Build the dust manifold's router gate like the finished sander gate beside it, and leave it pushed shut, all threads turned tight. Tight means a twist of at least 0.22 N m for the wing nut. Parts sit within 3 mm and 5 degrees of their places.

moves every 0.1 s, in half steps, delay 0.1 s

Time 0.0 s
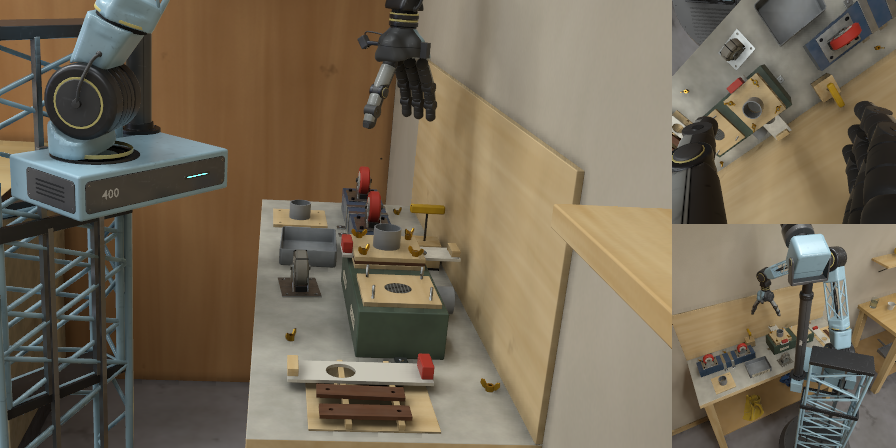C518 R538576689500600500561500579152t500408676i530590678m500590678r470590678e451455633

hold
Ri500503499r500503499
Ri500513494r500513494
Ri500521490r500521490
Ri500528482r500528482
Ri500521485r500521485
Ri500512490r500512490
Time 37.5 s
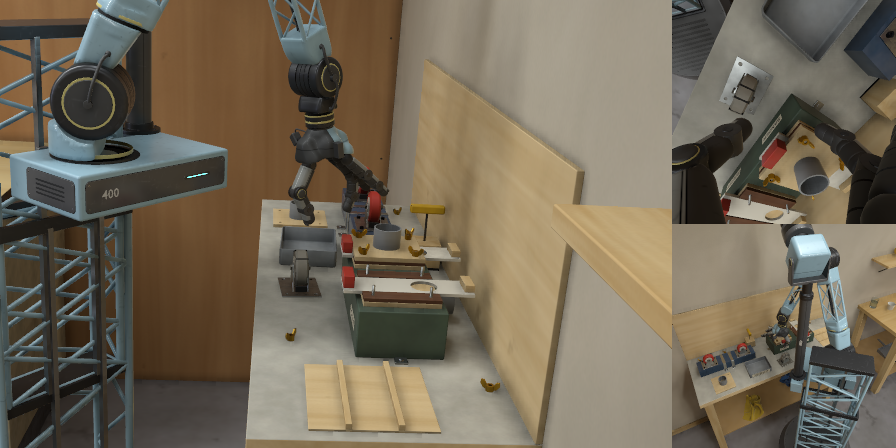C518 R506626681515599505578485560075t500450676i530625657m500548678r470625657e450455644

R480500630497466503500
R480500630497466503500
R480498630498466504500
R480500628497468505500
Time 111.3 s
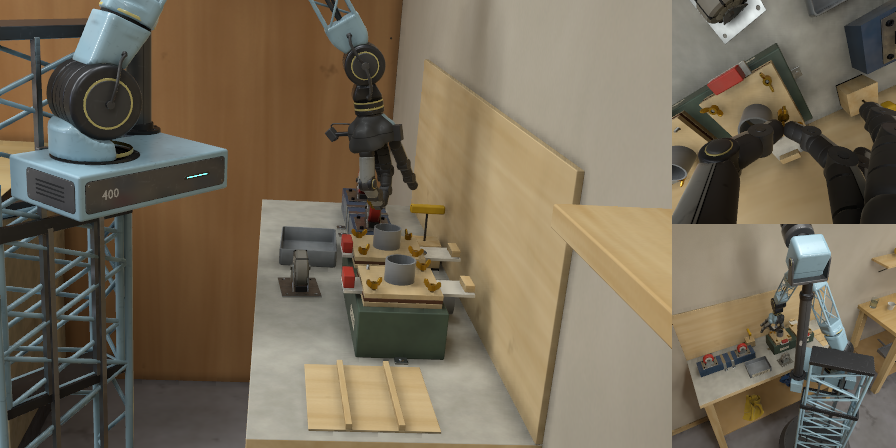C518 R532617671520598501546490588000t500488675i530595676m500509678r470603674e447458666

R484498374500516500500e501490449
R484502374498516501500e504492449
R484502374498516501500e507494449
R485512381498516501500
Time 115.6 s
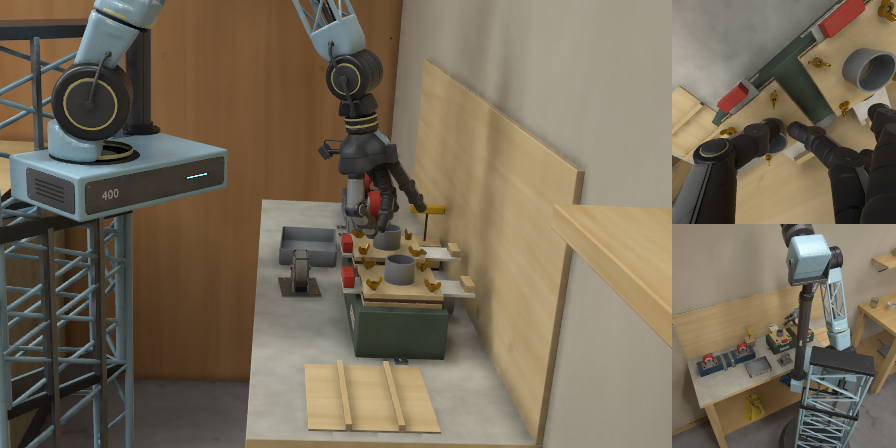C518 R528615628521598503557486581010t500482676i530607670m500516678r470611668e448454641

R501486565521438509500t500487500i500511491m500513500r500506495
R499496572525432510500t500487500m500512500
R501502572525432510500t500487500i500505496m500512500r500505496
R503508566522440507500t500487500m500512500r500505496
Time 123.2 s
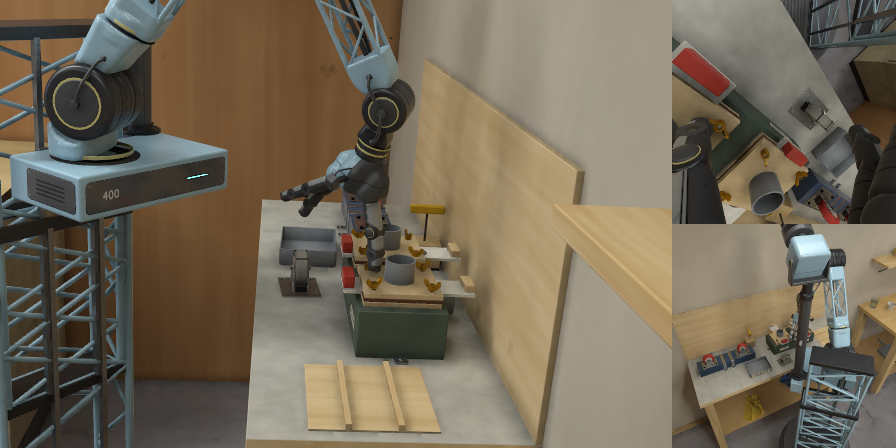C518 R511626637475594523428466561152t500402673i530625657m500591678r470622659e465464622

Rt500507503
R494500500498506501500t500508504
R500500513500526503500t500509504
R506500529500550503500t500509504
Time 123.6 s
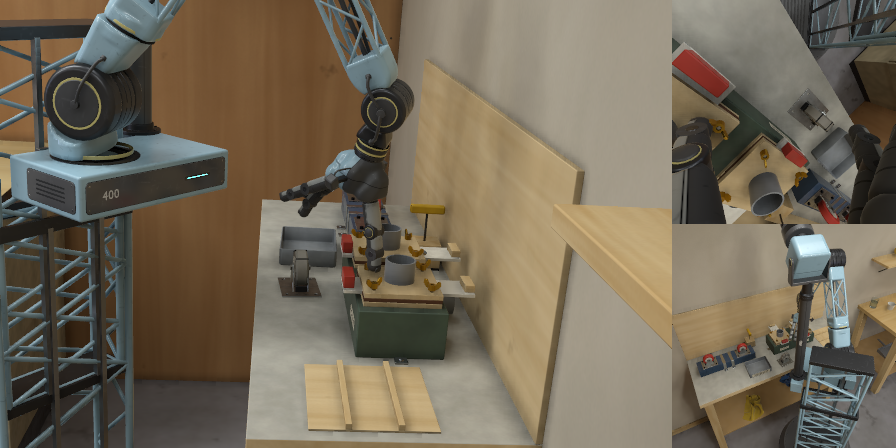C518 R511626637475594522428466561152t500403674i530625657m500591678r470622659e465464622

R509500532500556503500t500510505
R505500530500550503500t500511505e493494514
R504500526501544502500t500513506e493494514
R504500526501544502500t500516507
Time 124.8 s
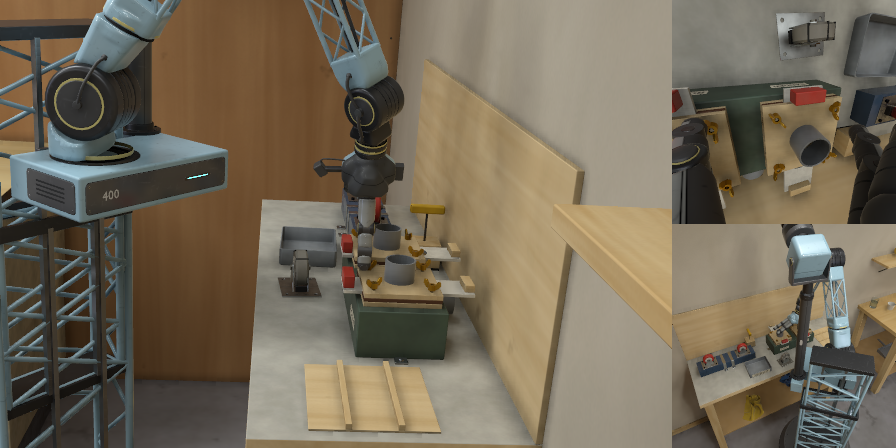C518 R524626647503595532503468595152t500397671i530625657m500591678r470622659e462462627

R490498525t500537514
Rt500539514
R488500523t500541514
R497498505t500544515
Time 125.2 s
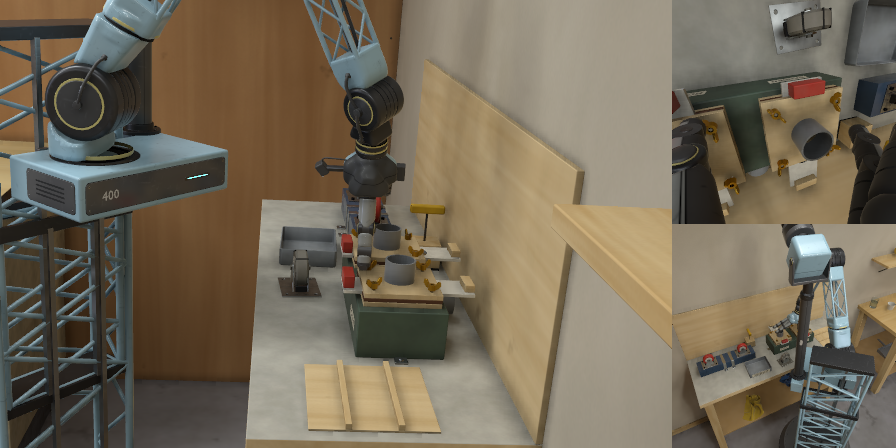C518 R525626647504595532508468594152t500397670i530625657m500591678r470622659e462462627

R506494482t500545515
R510474484t500543513e490494498
R514454501t500536509
R539458530t500526506
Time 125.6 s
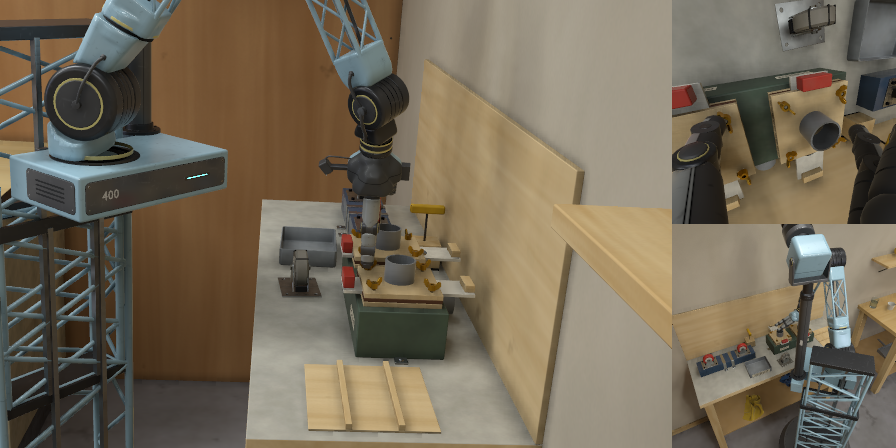C518 R527622643504594533509466594144t500424682i530625657m500591678r470622659e462461626

R576478540t500492498
R606496541t500473493
R609504544t500471492e560540527
R575520533t500479493
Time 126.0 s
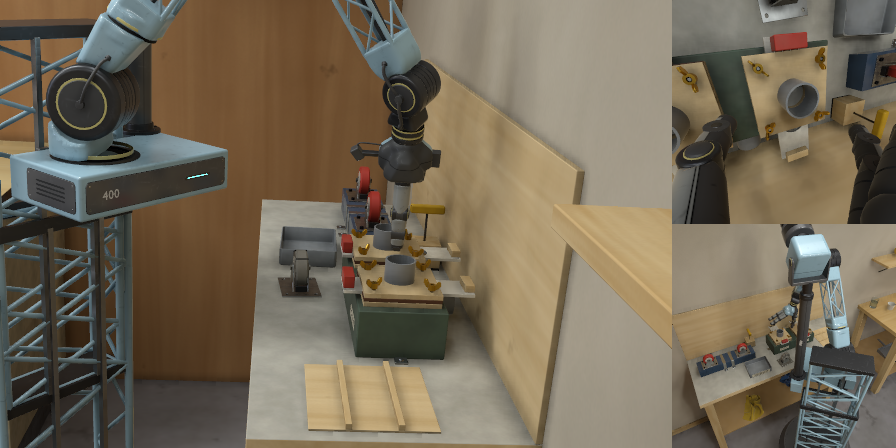C518 R544618651503594534511466593145t500423682i530625657m500591678r470623659e465464630

R537540518
R521538509500498497500
R521516509500494497500
R529500497500492497500
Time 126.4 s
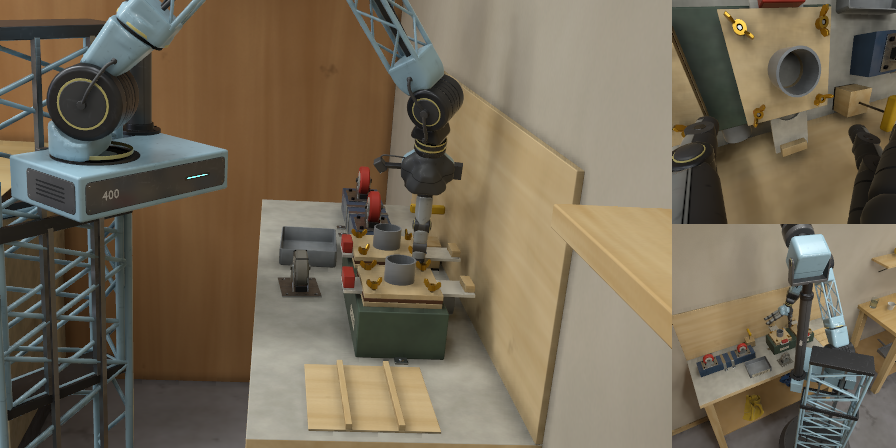C518 R553625655503594534510466594152t500408677i530625657m500591678r470623659e476471632

R535500473500490500500
R515502450500488500500
R485500439500486500500e497498471
R447498456502486499500e479484479
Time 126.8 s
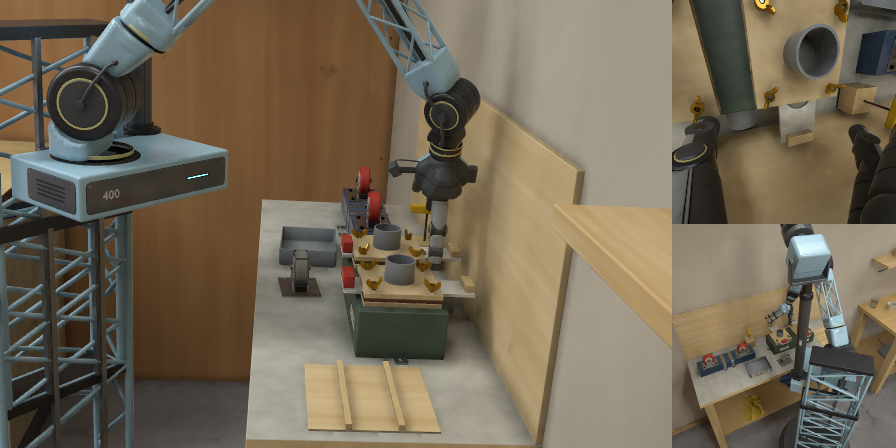C518 R558625649500594534502466594152t500410677i530625657m500591678r470623659e479474630

R428498483500486500500t500496498e470474489
R432500522498488501500t500497498e473476505
R452500552498488501500t500499499e484486519
R490502559501488502500e504502526
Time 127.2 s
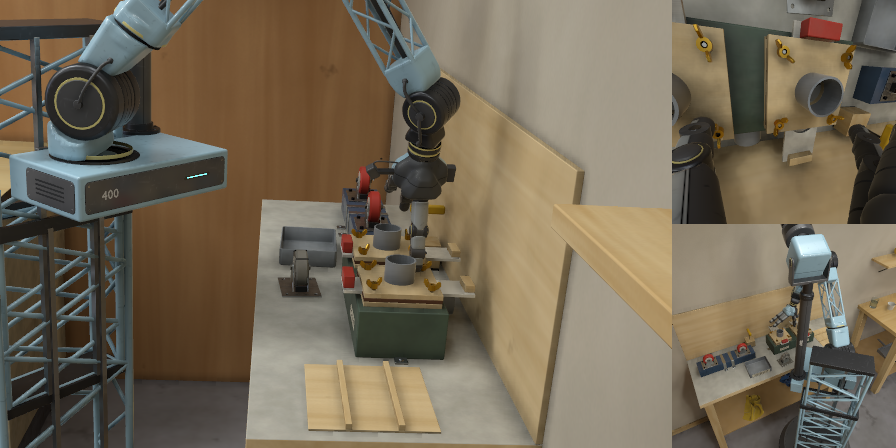C518 R545625648498594534492466594152t500404674i530625657m500591678r470623659e475470627

R524502550501488502500t500503502e521516524
R546502516501486502500t500504502
R548500482500486500500t500504502
R522500449500486500500t500503501
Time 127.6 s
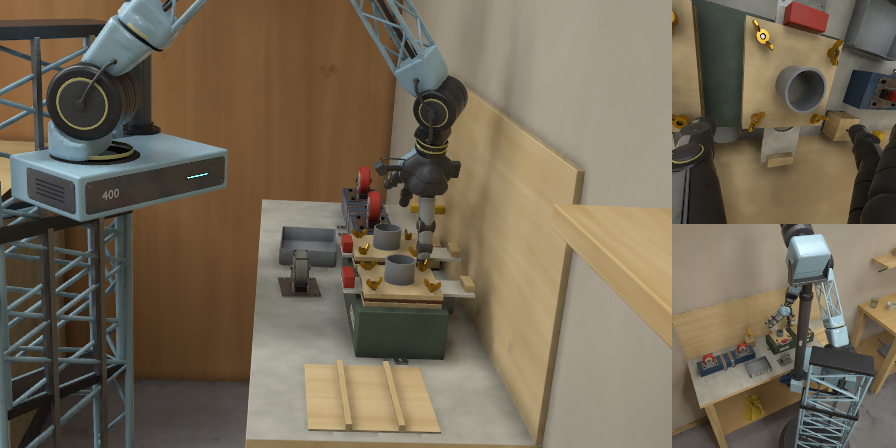C518 R550625655494594534484466593152t500407676i530625657m500591678r470623659e477472631

R491498434500486500500
R456500448500486500500t500498499
R431500472500486500500t500496499
R428502511500488500500t500497499e471476506
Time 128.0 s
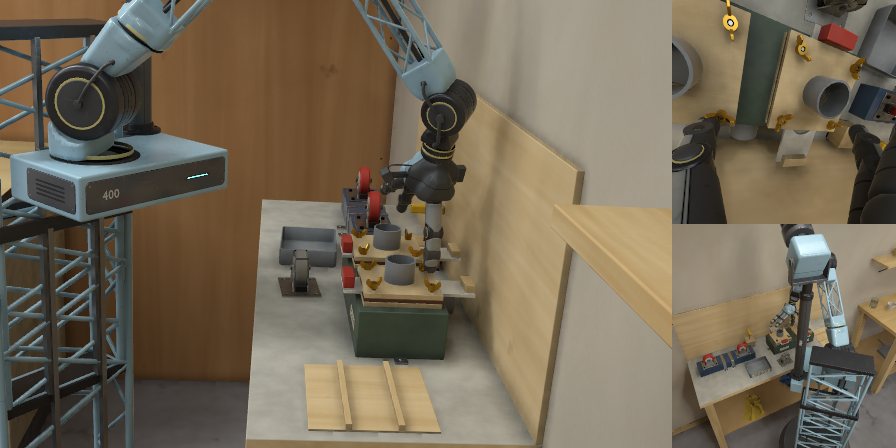C518 R548625644491594533474466590152t500408676i530625657m500591678r470623659e478473626

R444500545501488502500
R481500558500488503500
R520500551498488501500
R544500520500486500500t500503502
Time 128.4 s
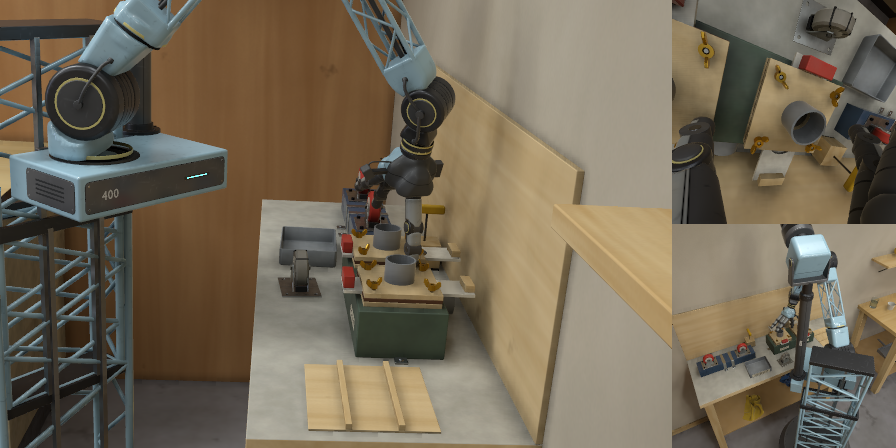C518 R539625652488594532466466588152t500405675i530625657m500591678r470623659e474470628

R551500488501484502500t500503501
R531502453501486502500
R501502433502486499500t500499499e505506475
R462500440502486499500t500496498
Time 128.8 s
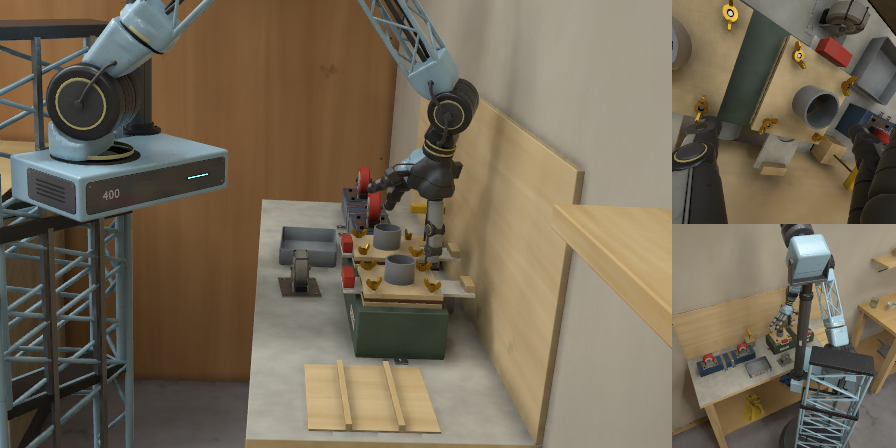C518 R547625648484594530457465583152t500412678i530625657m500591678r470623659e480475627

R436500462500488500500t500494498
R428502501498490501500t500497499
R439500536498488501500
R476500555498488501500
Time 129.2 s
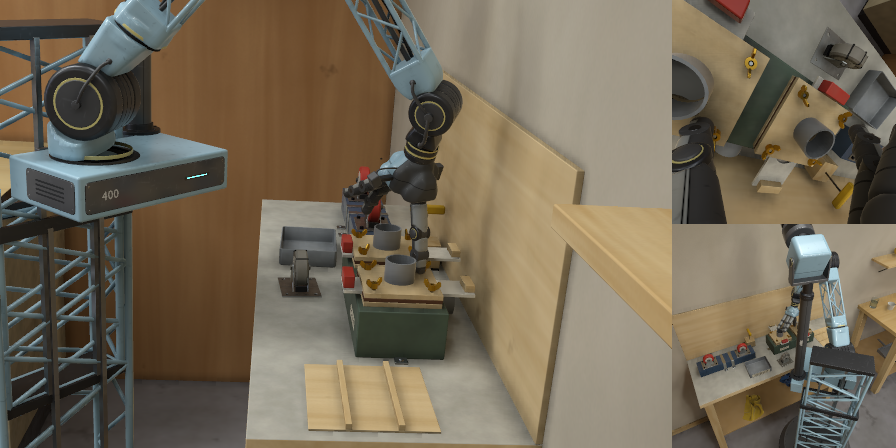C518 R536625643482594529448466579152t500403674i530625657m500591678r470623659e476471624

R513500555500488503500t500504502
R540500529501486502500
R554500493500486500500t500503501e532526504
R536500456500486500500e522520489
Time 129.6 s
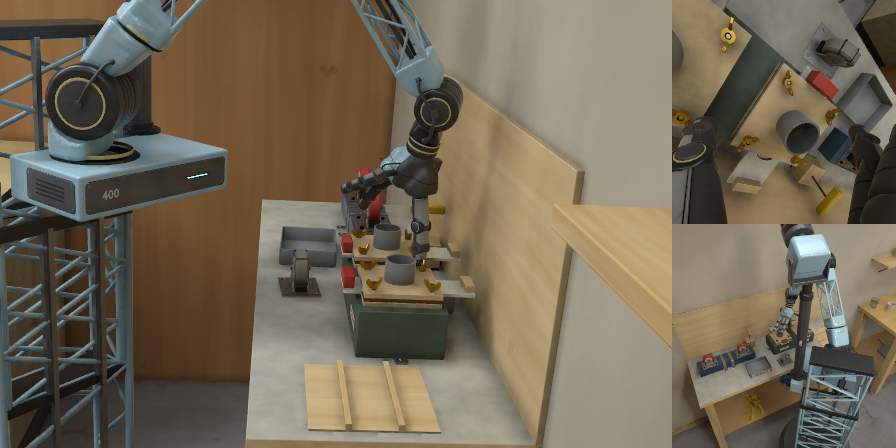C518 R539625651479594527442466574152t500408677i530625657m500591678r470623659e477472628

R509500434500486500500e508510475
R472502437502486499500t500496498e489494472
R443500452500488500500t500495498
R428502490498490501500t500497499
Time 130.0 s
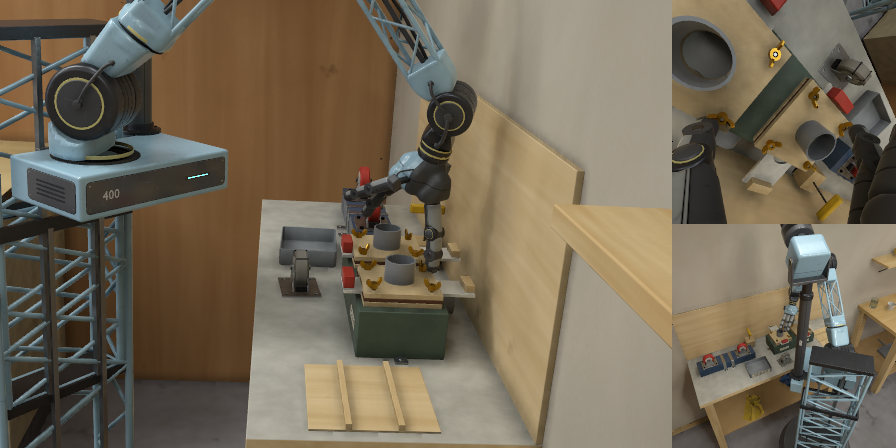C518 R539626640477594525433466566152t500407675i530625657m500591678r470623659e479475624

R437500528498490501500
R473500555498492501500t500502501
R511500559t500504502
R541500539t500504502
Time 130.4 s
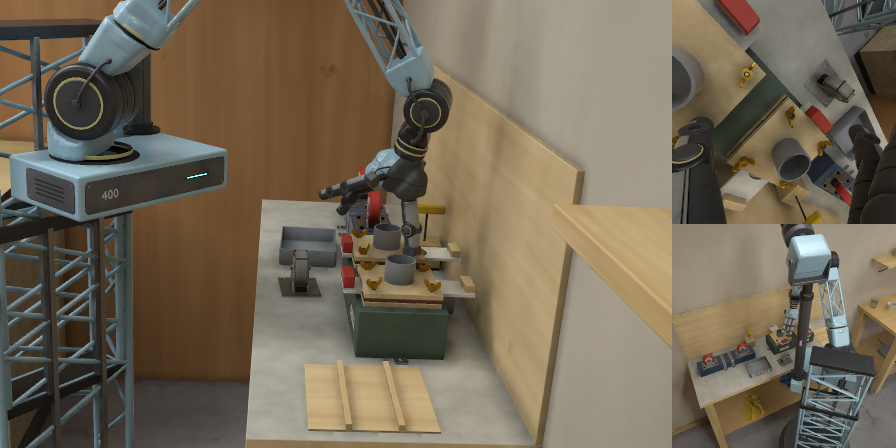C518 R530626645475594522430466563152t500404675i530625657m500591678r470623659e475471625

R550500510t500503501e528522508
R541500483e521520497
R528500471e512512490
R512500471t500497499e507506486
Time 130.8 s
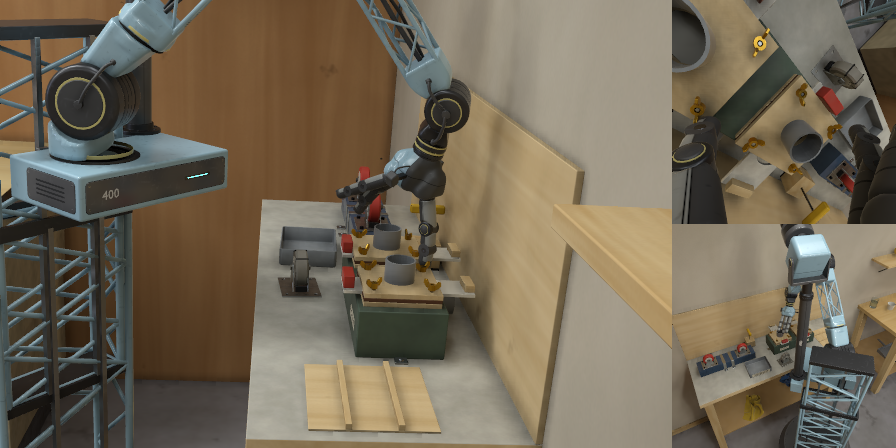C518 R539626646474594522430466563152t500411677i530625657m500591678r470623659e479474627

R503502473502500499500t500495498e501502489
Rt500493497e499500493
R498500491t500493497
Rt500493497
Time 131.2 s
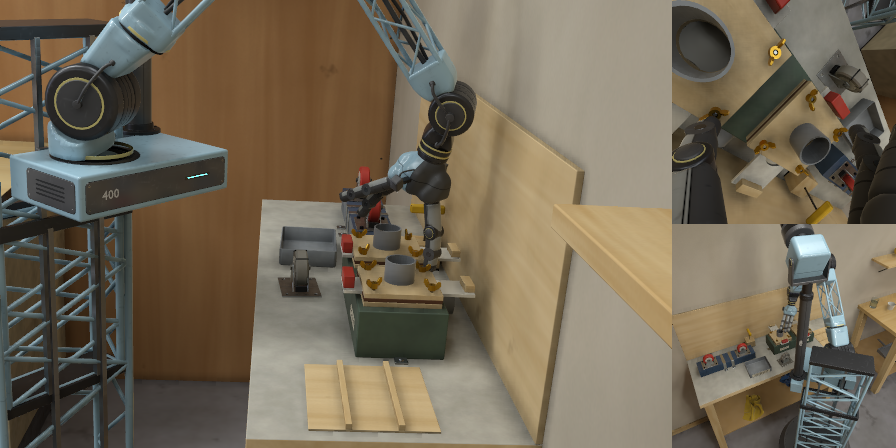C518 R540626642474594523429466562152t500410677i530625657m500591678r470623659e480475625

hold
R498500494498504501500t500494497
R503500497498518501500
R510500502498538501500
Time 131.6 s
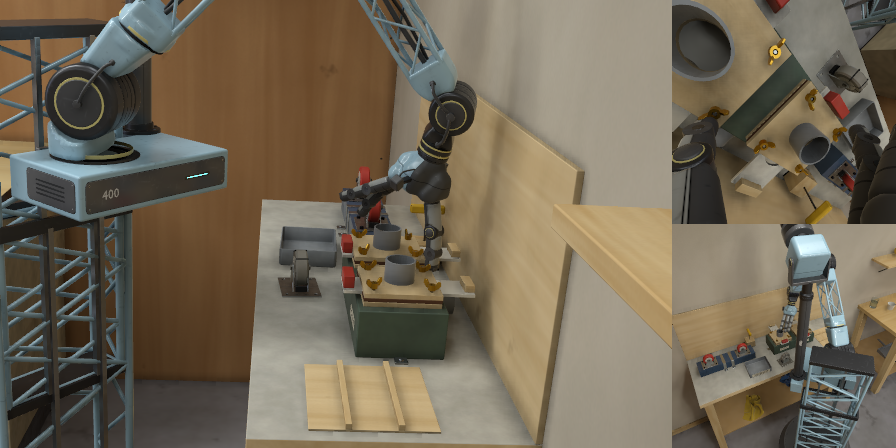C518 R540626643474594523430465562152t500408676i530625657m500591678r470623659e480475625

R513500502498548501500
R510500499498550501500
R507502496498550501500t500495498
R505500496498550501500
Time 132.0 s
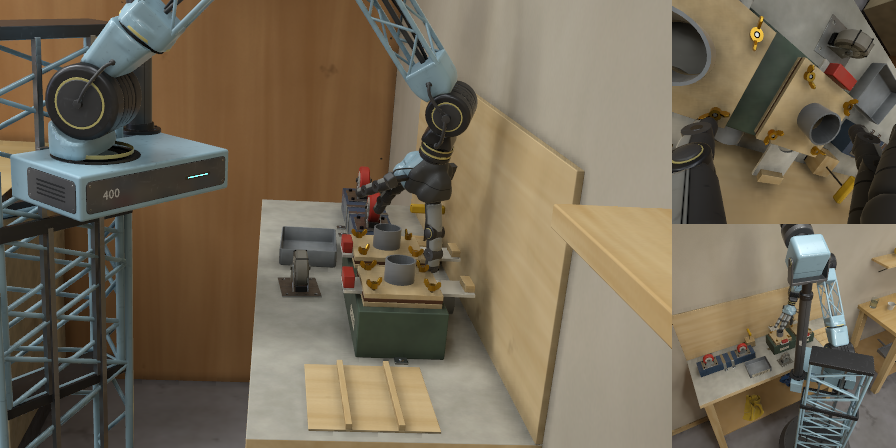C518 R545626645483594530450465579152t500407676i530625657m500591678r470623659e479475624

R502500496497550503500e488490513
R500502494498554504500
R499502496498556504500
R496502495498556507500
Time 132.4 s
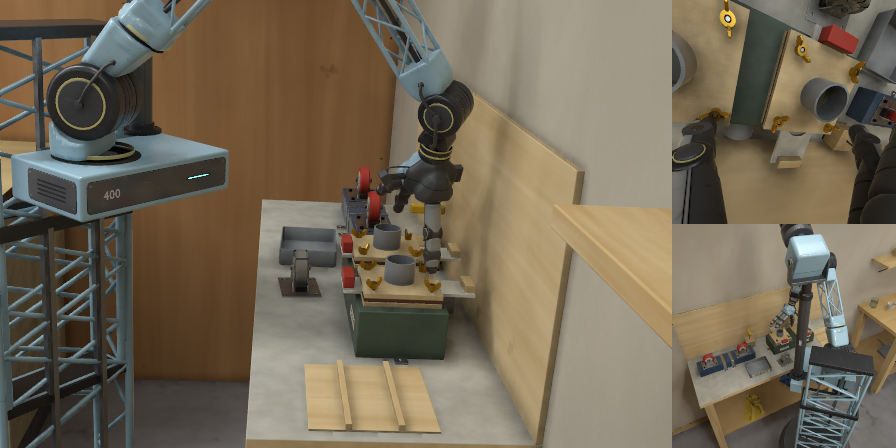C518 R549626646493594534474466590152t500407676i530625657m500591678r470623659e478473625

R492502497498556507500
R492502499499558508500
R483502499499548508500t500496498
Rt500497498
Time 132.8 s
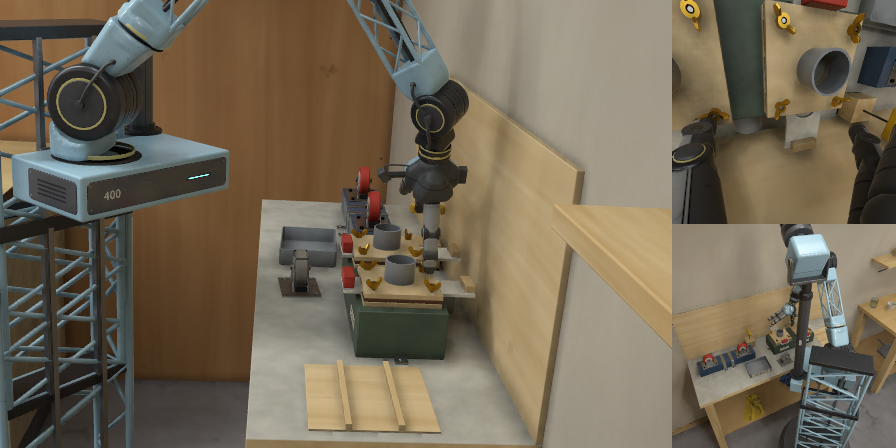C518 R554625647504594535499465594152t500406676i530625657m500591678r470623658e476472626

hold
Rt500497498
R470502499
R496500501e508504525
R525496502
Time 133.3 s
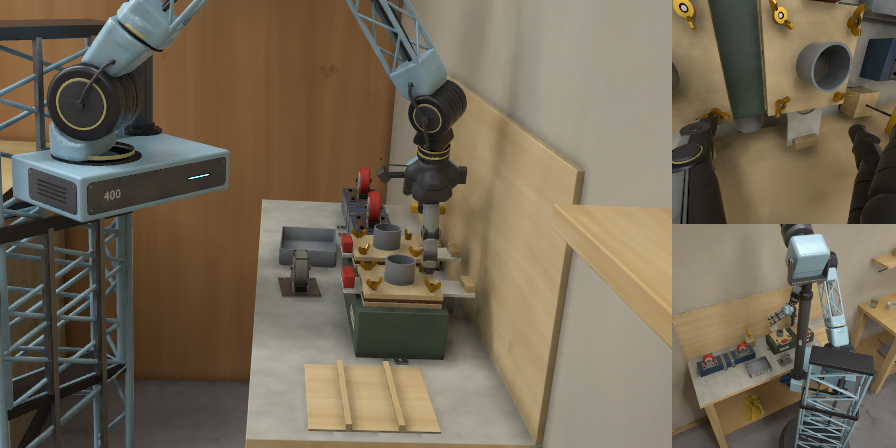C518 R554626647505594534500465594152t500406675i530625657m500591678r470623658e476471626

R531480502t500498499
R520464499t500500501
R504462471t500502502
R496472437t500503502
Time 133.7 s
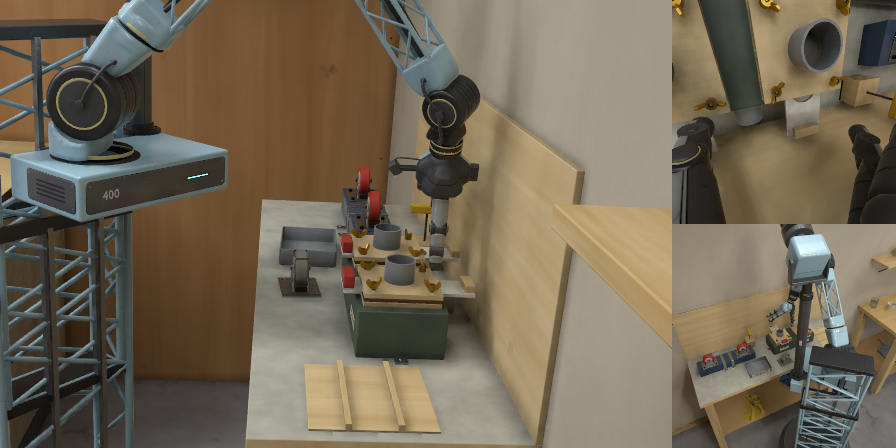C518 R559622647504594534509466593152t500404674i530625657m500591678r470623658e477472629

R498492415
R500506413e505508466
R499524440t500501500
R501538473
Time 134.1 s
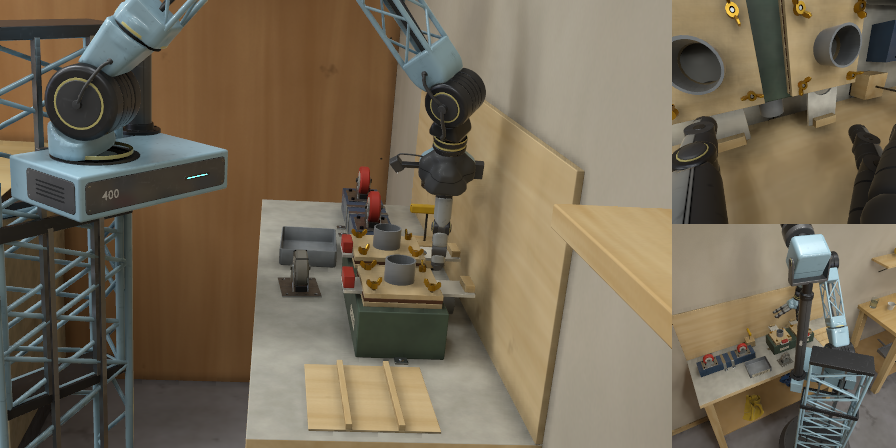C518 R559619631504594534510466593152t500407676i530625657m500591678r470623658e476472623

R507534489500498500500
R513514484500496500500
R504502465500492500500
R487498448500488500500
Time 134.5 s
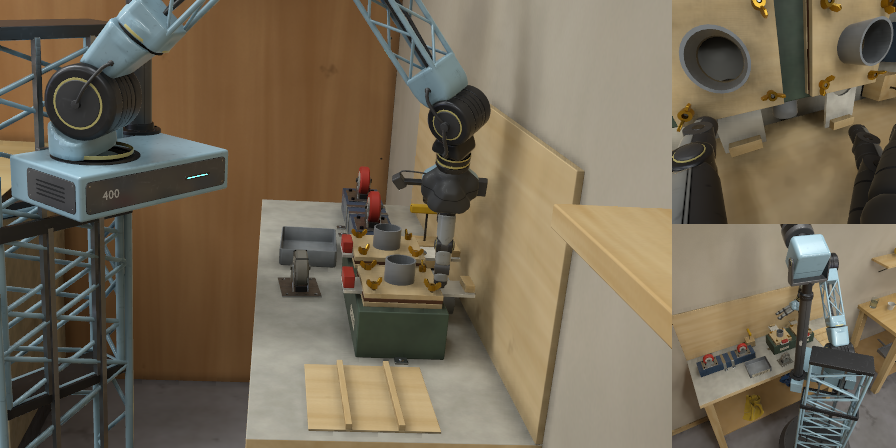C518 R560625627503594534509465593152t500408676i530625657m500591678r470623658e480476620

R459500456500486500500
R434500475500488500500t500497499e474478491
R431498514498488501500
R447498548498488501500t500499499
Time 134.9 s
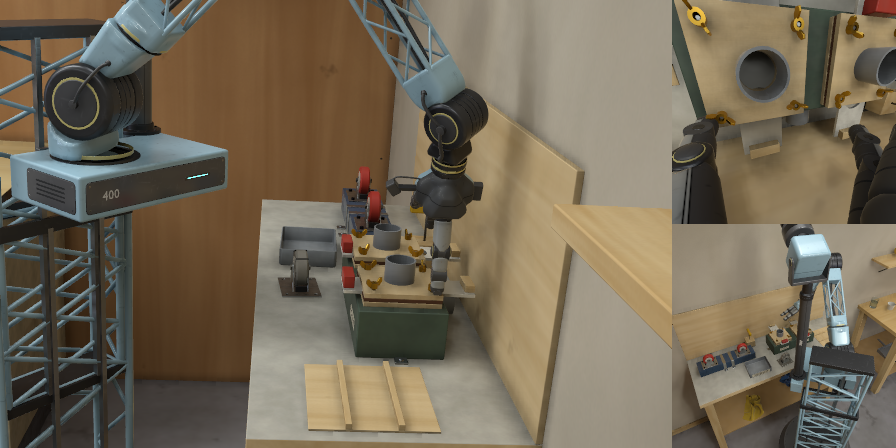C518 R553625618500594535500465594152t500407676i530625657m500591678r470623658e477474615

R484500561498488501500
R518502555501488502500t500503501
R543502526501486502500
R550502491500484500500t500504502
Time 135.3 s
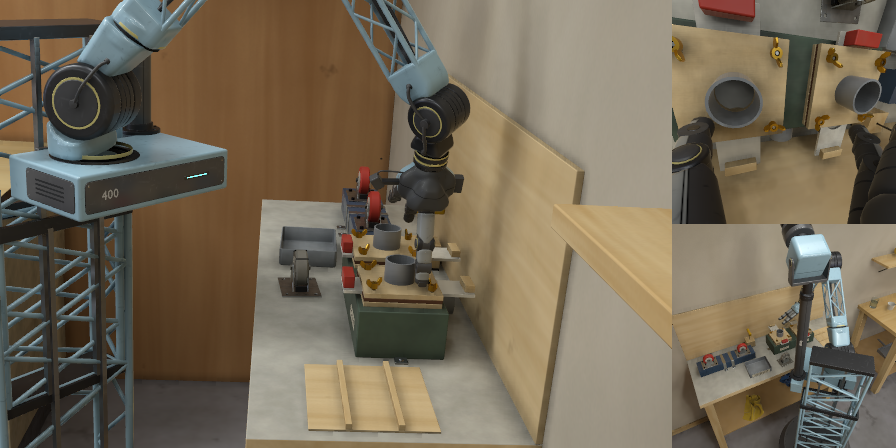C518 R548625628497594534492466594152t500405674i530625657m500591678r470623658e476472619

R532500457500486500500
R502500438502486499500e508512475
R466498442502486499500
R438500464500486500500t500496498
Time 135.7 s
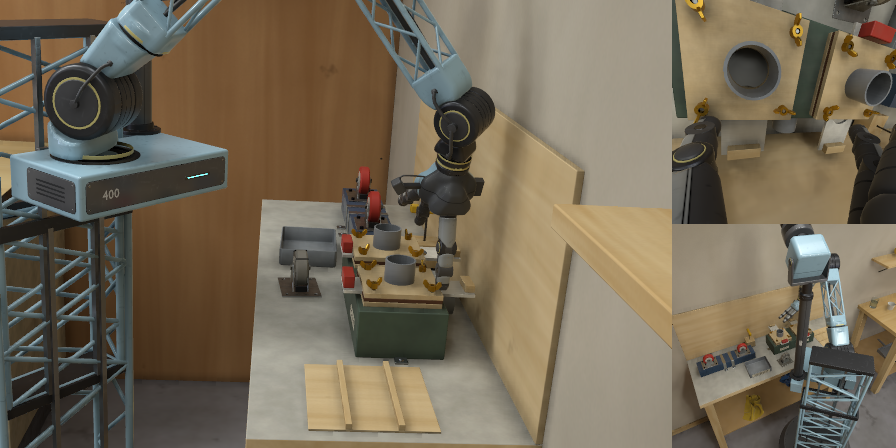C518 R554625622493594534482466592152t500412678i530625657m500591678r470623658e480477616

R428500501498488501500t500496498
R436500536498490501500
R473500557500488503500
R510502557501486502500
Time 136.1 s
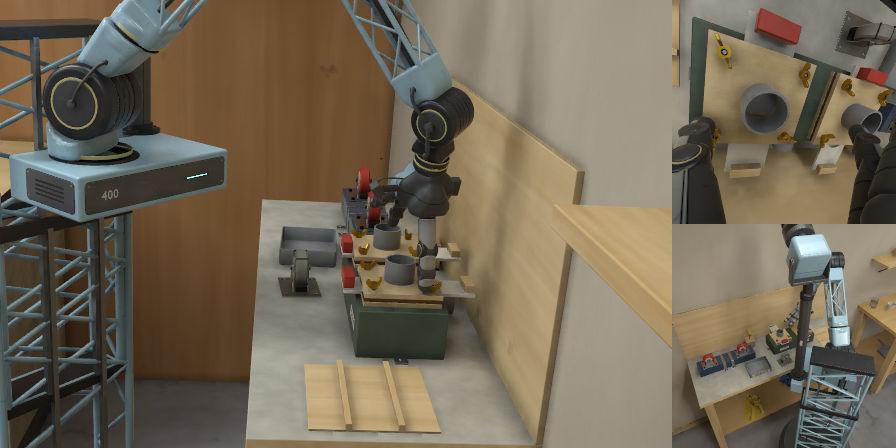C518 R542625621491594533473466590152t500405674i530625657m500591678r470623658e475472615

R539502530501486502500t500503502
R553500497500486500500e534528505
R538500462500486500500t500502501
R512502440500486500500
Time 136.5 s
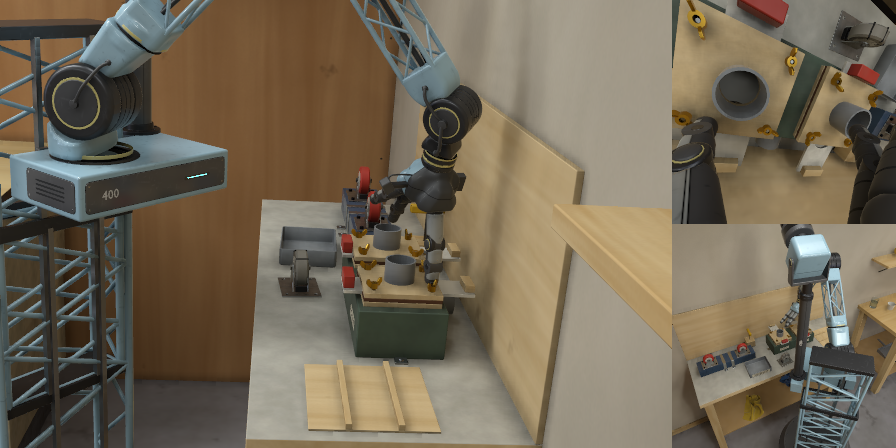C518 R547625627487594531465466587152t500408677i530625657m500591678r470623658e479475618

R475500437502486499500t500498499
R443500452502486499500t500495498
R427500489500488500500t500495498
R433500526498490501500e473474518
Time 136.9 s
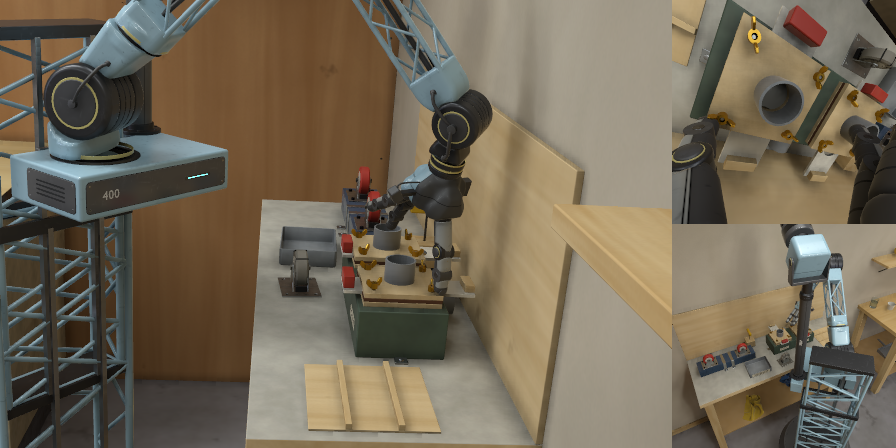C518 R545625616484594531455466582152t500407676i530625657m500591678r470623658e478476612

R465500551498488501500e490486532
R501500557500488503500t500503501
R534500537500486503500t500504502
R552502505500486500500t500504502
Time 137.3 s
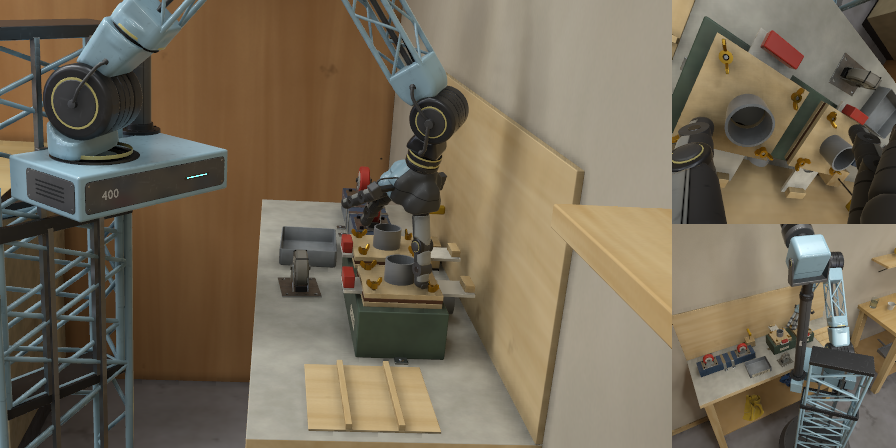C518 R537625624481594528448466578152t500404675i530625657m500591678r470623658e475473616

R544502468500486500500
R522502439500486500500
R485500434502486499500
R450500445502488499500t500496498e480486480
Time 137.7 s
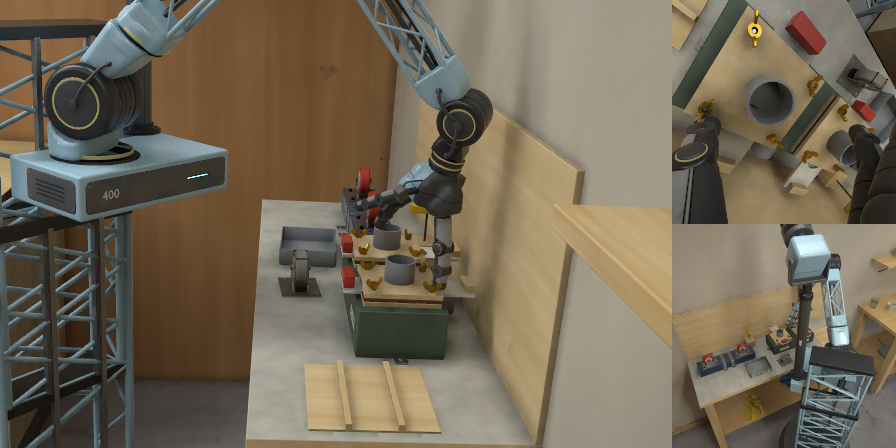C518 R545626620478594526440466573152t500411678i530625657m500591678r470623658e481477614

R429500479500488500500t500497498
R429498516498488501500
R458500544498488501500
R493500556498488501500
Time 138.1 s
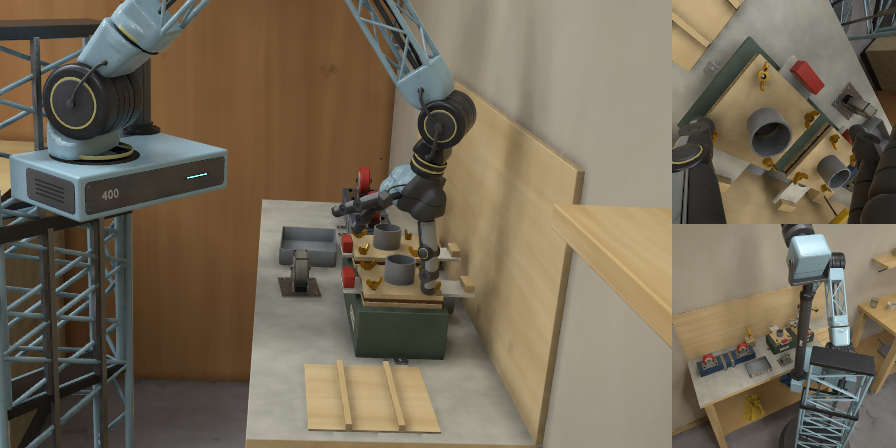C518 R534626614476594524433466566152t500404674i530625657m500591678r470623658e475473612

R532500544t500503502
R555500518501496502500
R554502486t500501501
R534502460
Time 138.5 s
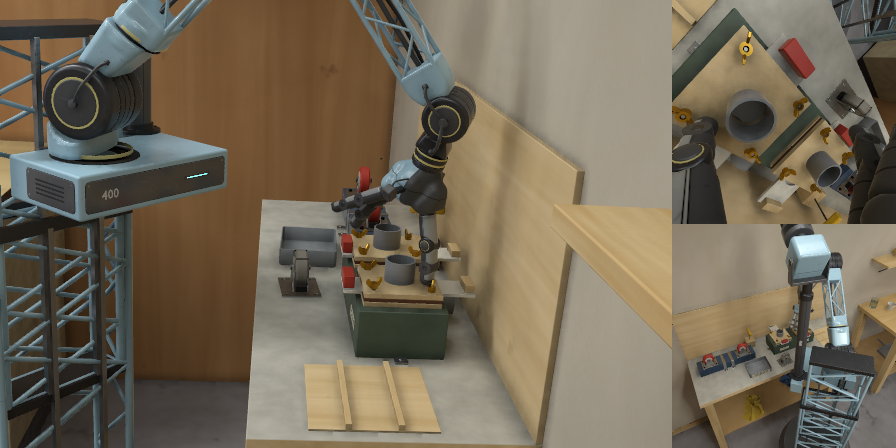C518 R538625622474594522430466563152t500409677i530625657m500591678r470623658e478475616

R509500455e505508488
R490500461t500496498
R480500470t500495498
R476502478t500497498
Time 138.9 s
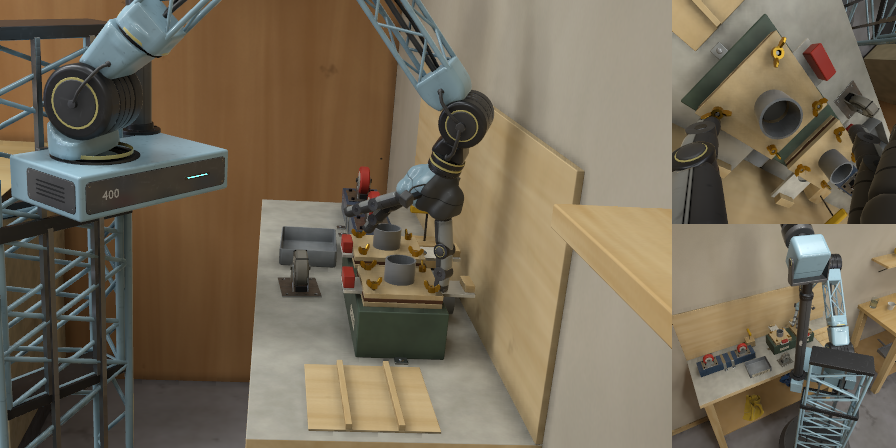C518 R542626615474594523429466561152t500409677i530625657m500591678r470623658e480477613

R481502487
R489500496
Rt500503501
Rt500505502
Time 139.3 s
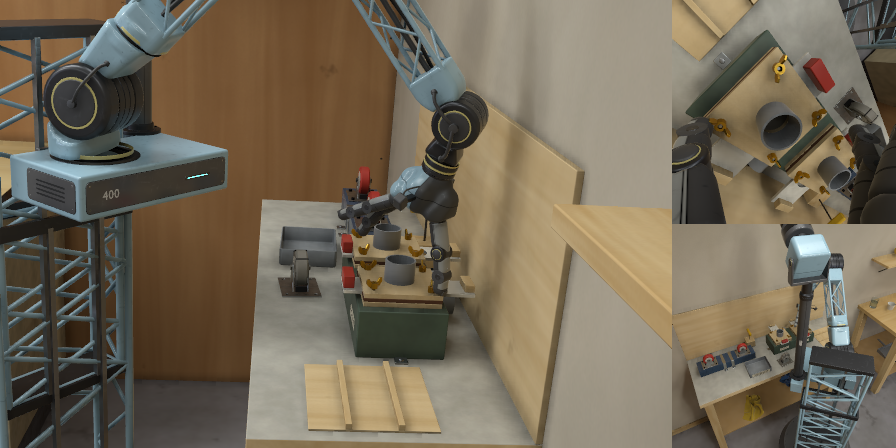C518 R539626613475594523428466561152t500403674i530625657m500591678r470623658e479476612

Rt500506503
R494500500498506501500
R500500513498526501500t500507504
R506500529498554501500t500508504
